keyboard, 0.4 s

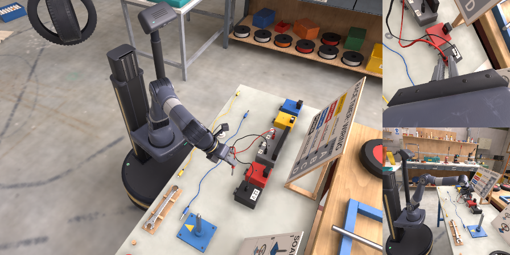R 124 884 610, 63 77 -5, 57 -50 -65, 12. Base. Camera 1059, -3 74 67, 100 4 0

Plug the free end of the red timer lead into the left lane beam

> d58 r8 w31 i17 e9 l13 x12
